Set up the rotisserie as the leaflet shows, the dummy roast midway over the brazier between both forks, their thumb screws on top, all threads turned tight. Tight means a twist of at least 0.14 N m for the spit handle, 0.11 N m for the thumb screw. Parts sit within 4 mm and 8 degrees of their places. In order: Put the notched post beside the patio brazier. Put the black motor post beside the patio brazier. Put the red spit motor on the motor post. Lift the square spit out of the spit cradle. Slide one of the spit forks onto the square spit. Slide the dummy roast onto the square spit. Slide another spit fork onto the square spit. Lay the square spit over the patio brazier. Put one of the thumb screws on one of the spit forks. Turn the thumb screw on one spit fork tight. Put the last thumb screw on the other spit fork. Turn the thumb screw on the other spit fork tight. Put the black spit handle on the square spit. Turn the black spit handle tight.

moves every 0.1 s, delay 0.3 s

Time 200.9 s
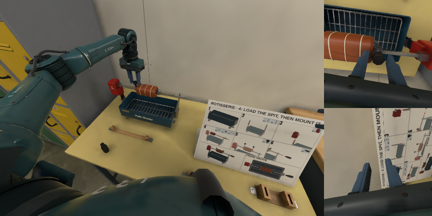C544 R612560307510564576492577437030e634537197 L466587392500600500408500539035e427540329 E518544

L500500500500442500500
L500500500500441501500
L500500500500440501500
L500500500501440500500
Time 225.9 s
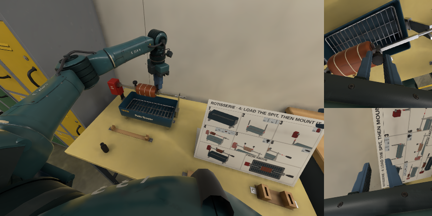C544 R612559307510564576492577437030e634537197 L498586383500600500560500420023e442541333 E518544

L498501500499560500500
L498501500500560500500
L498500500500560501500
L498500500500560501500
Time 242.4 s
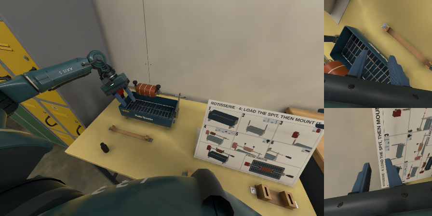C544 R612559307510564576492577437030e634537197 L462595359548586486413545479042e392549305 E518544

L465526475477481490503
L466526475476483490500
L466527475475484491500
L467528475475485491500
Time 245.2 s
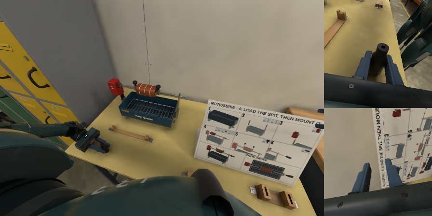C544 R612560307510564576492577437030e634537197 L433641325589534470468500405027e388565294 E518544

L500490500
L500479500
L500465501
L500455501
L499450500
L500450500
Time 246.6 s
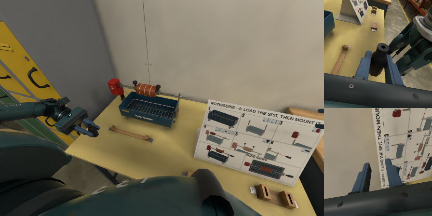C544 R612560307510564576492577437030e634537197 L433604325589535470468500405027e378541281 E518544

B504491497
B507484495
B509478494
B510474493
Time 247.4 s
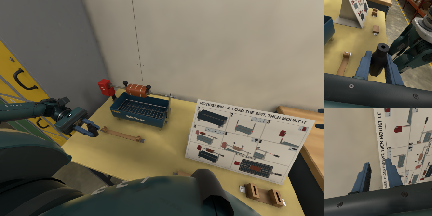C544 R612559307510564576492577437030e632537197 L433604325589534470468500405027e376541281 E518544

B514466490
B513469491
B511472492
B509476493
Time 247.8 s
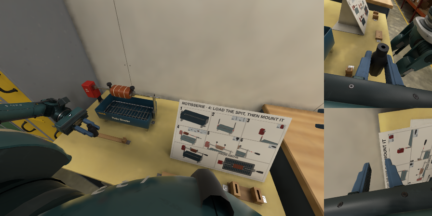C544 R612560307510564576492577437030e634537197 L433604325589534470468500405027e378541281 E518544

B507482494
B505488496
B503494498
hold
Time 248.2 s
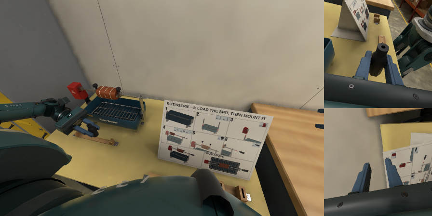C544 R612560307510564576492577437030e633537197 L433604325589535470468500405027e376541281 E518544

hold
hold
hold
hold
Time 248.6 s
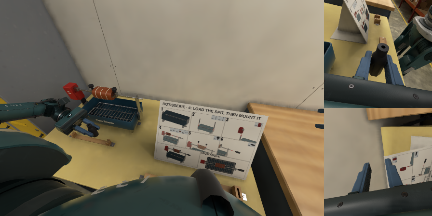C544 R612560307510564576492577437030e634537196 L433604325589535470468500405027e378541281 E518544

L513489509489491508500
L525479518477482516500
L531475521473478519500
L531476521473476518500
L531477522474475517500
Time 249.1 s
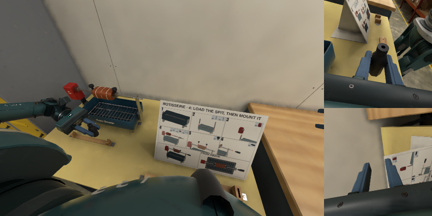C544 R612559307510564576492577437030e634537196 L435602327589536472473492404027e378540280 E518544

L530478523474473515500
L531479523475472513500
L531480522476472512500
L531482522477472510500
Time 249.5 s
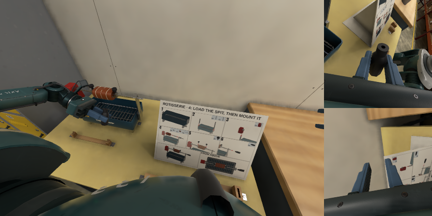C544 R612560307510564576492577437030e634537197 L449592336585551485513453413027e377537279 E518544

L530484522478471509500
L530486522479470508500
L532487523479469507500
L534491524480467506500
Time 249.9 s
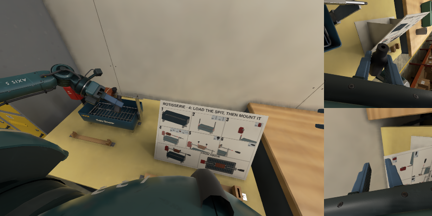C544 R612560307510564576492577437030e634537197 L460584345579561497549434443027e379540284 E518544

L535495526480465505500e525511536
L534504525481465503500e528509535
L532513524482464502500e527508531
L527525520483463501500
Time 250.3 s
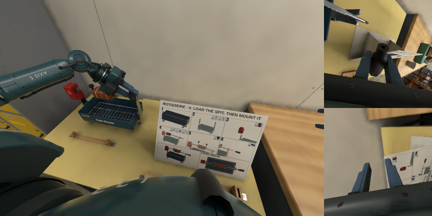C544 R612560307510564576492577437030e634537197 L476578356569571512572430499027e385548296 E518544

L520535516485462500500
L511541511486462499500
L504545506487462497500
L500535503491472497500
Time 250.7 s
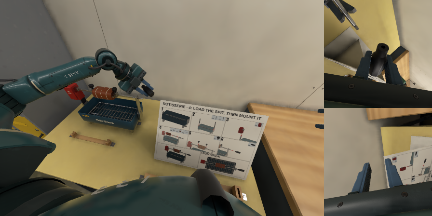C544 R612560307510564576492577437030e634537197 L488581365559577523562438547027e397551310 E518544

L499516500496487499500
hold
hold
L500500500
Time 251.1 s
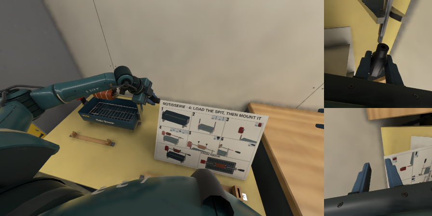C544 R612559307510564576492577437030e634537197 L493599370544582537521451584027e403558313 E518544

hold
L500500500502500499500
L499498500509500498500
L497496500515500496500
L497495500518500495500
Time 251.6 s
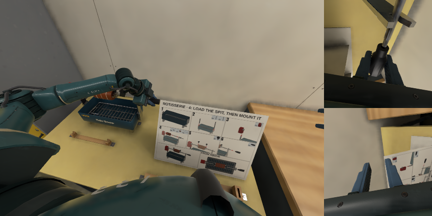C544 R612559307510564576492577437030e634537197 L493600370543582537519452585027e403558314 E518544

L497495500519500495500
L498494500519500495500
L498494499517500496500
L499496499510500498500
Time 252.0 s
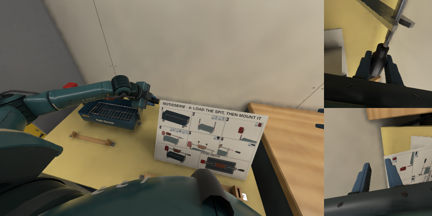C544 R612559307510564576492577437030e634537197 L492599370546572552516435575027e398559309 E518544

hold
hold
hold
hold
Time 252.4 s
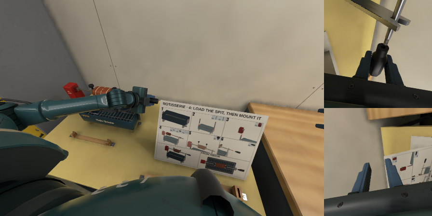C544 R612559307510564576492577437030e634537197 L491597370550556567512419558027e395561304 E518544

hold
L499499500
hold
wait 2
L499500501
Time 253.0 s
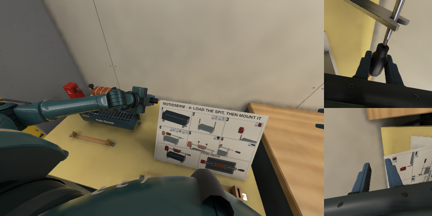C544 R612559307510564576492577437030e634537197 L491597370549556567512419558027e394561304 E518544

L497500501e499503497
L495500501e498504495
L495501501e497503495
L495500502
L494500502
hold
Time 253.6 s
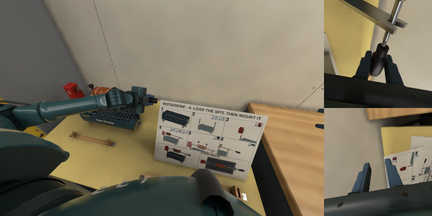C544 R612560307510564576492577437030e634537197 L490597370550556567512419558027e394562303 E518544

hold
hold
hold
hold
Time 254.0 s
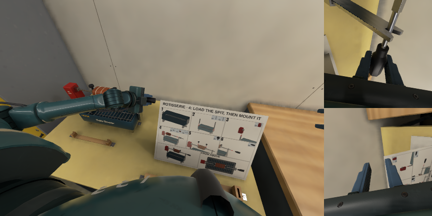C544 R612560307510564576492577437030e634537197 L488597371549555567512419558027e393562301 E518544

hold
L501501499
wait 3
L498501501
L496501501498500500500
L496502500488500502500
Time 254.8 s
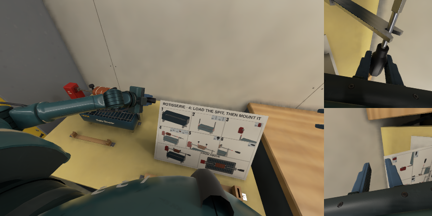C544 R612560307510564576492577437030e634537197 L488597371549555567512419558027e393562302 E518544

L496504500478500505500
L496504499474499506500
L496504498473500507500
L496504498472500507500
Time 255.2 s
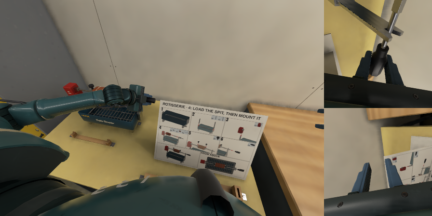C544 R612560307510564576492577437030e634537197 L487597371548564560514427567027e393561303 E518544

L496503498472500507500
L495503498472500507500
L495502498474500507500
L496501499484500504500
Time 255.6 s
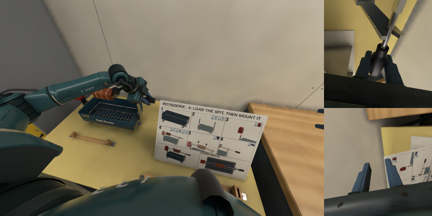C544 R612560307510564576492577437030e634537197 L487598369542586529519460590027e400559311 E518544

hold
L496501501499500501500
hold
hold
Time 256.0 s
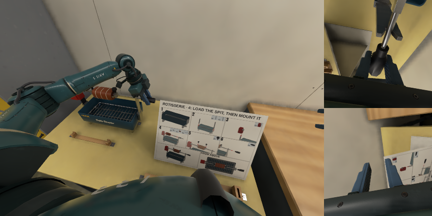C544 R612560307510564576492577437030e633537197 L487598368536593502521490597027e409558318 E518544

L499501501
L501501500
L503501500
L505501499
hold
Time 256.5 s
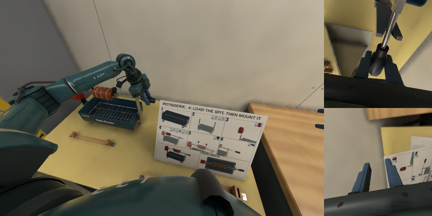C544 R612560307510564576492577437030e634537197 L487598368536593502521490597027e410558319 E518544

L502501500
hold
hold
L502501500500500501510
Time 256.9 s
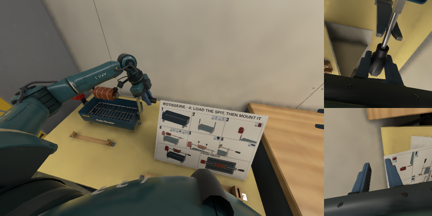C544 R612560307510564576492577437030e634537197 L488598368536593502521490597027e411558319 E518544

L502501500500500501505
hold
hold
hold
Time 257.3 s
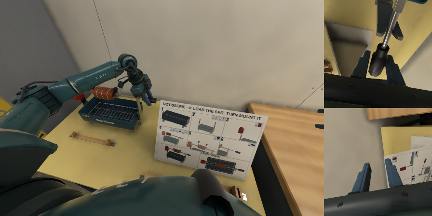C544 R612560307510564576492577437030e634537197 L489599367535593501521491597036e411558319 E518544

hold
hold
hold
L499499500
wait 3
L502495494500500500497
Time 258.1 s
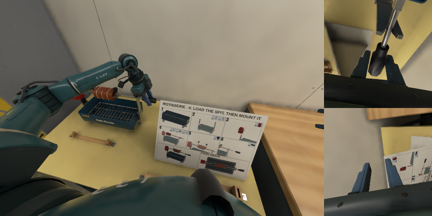C544 R612560307510564576492577437030e634537197 L489598368535594502521490597032e412558320 E518544

L505493490
L504506493
L502523498
L501533500e500507498
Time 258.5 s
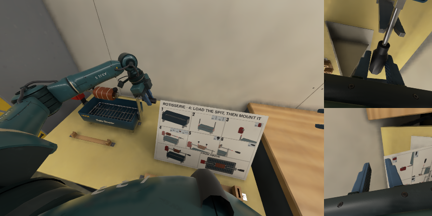C544 R612560307510564576492577437030e634537196 L489598367535594502521490597029e411558319 E518544

L501533501e501508498
L502519505
L502501508500500500500
L501475505
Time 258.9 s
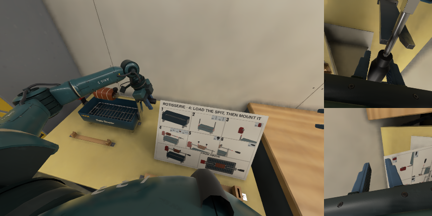C544 R612560307510564576492577437030e634537196 L490604366535593502521490597030e411560319 E518544

L499458498
L498467492
L497490489
L498511494
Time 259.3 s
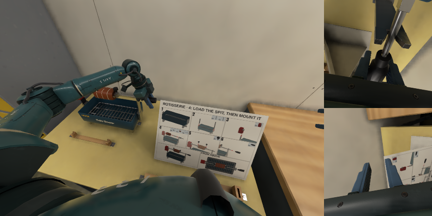C544 R612560307510564576492577437030e634537196 L491601368536593502521490597029e413560320 E518544

L500526499
L500534500
L501533501
L501520505
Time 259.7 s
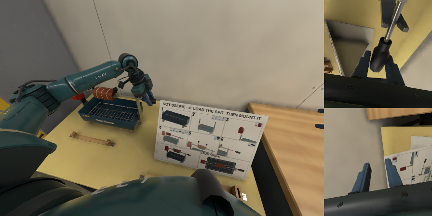C544 R612560307510564576492577437030e634537196 L490599366536593503521489597030e411557319 E518544

L502502508
L501476505
L500459498
L498467492
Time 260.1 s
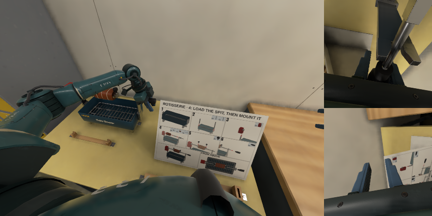C544 R612560307510564576492577437030e634537197 L491608368535594502521490597029e412561319 E518544

L497487489
L498497492
hold
hold
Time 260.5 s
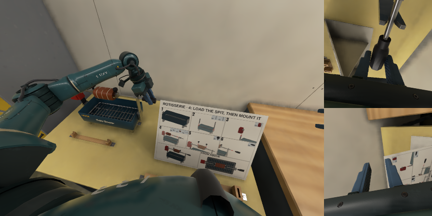C544 R612560307510564576492577437030e634537197 L490596366535594502521490597029e412557320 E518544

hold
L500514498
L500528499
L500536499
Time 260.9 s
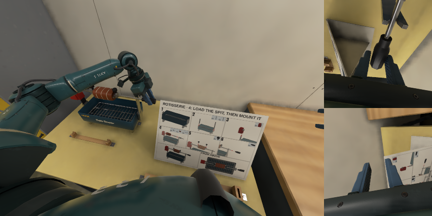C544 R612560307510564576492577437030e634537196 L490595365536593503521489597030e411557319 E518544

L500534500
L501520503
L502502506
L501477504
